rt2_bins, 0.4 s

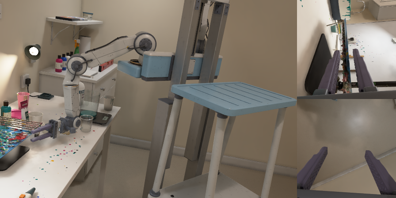R 529 -482 1146, 0 0 -100, 98 18 0, 80. L 330 669 840, -41 91 1, 0 -2 100, 27. Camera -828 1061 1408, 73 -63 -28, -61 -78 15

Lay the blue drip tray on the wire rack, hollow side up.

0 128 128 128 128 128 128 0 110 113 174 128 128 128 65
